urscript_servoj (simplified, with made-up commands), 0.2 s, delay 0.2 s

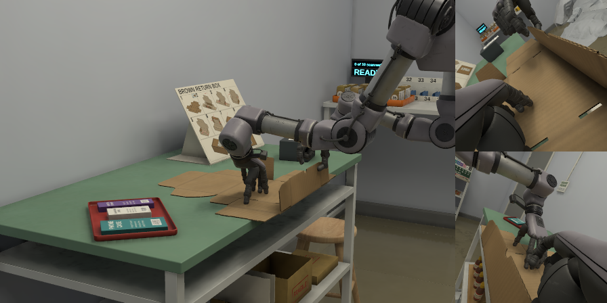R joints -6 -6 113 47 -78 -50, 413 -70 925, 7 41 -91, 57 73 37, 38, tips 17 10 115, 24 82 116, 5 43 74, -11 40 66, -27 38 60. L joints 23 -7 74 32 -92 -83, 510 105 864, 1 -3 -100, -3 100 -3, 96, tips 15 13 122, 26 -105 124, 5 -107 125, -16 -107 122, -40 -102 103. Torso joints 568. Base. Camera -279 1768 1379, 46 -87 -21, -88 -47 0
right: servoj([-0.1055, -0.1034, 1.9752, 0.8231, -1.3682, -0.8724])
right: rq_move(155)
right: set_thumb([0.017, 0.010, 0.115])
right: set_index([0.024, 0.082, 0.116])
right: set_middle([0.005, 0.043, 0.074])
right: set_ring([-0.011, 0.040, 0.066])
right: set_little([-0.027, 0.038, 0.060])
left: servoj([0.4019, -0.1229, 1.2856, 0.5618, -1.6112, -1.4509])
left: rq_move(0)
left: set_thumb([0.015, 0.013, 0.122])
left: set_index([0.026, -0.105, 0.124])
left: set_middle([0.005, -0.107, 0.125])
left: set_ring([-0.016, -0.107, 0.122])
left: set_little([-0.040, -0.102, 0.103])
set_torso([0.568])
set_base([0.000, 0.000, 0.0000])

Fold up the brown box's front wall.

right: servoj([0.0250, -0.0816, 1.8034, 0.8653, -1.3898, -0.9930])
right: rq_move(162)
right: set_thumb([0.014, 0.012, 0.114])
left: servoj([0.3957, -0.1283, 1.2445, 0.5311, -1.5868, -1.4610])
left: rq_move(20)
left: set_thumb([0.014, 0.007, 0.124])
left: set_index([0.025, -0.105, 0.125])
left: set_middle([0.005, -0.093, 0.129])
left: set_little([-0.040, -0.103, 0.103])
set_torso([0.567])
set_base([0.000, 0.000, 0.0005])
